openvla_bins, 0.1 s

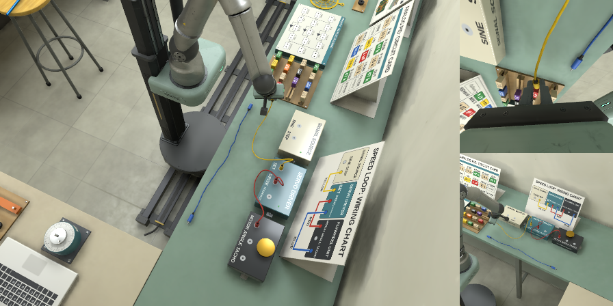R 171 -223 1353, 26 8 96, -97 -3 26, 13. Camera 1198, 0 -45 -90

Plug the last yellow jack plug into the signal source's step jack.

130 130 122 118 128 119 0
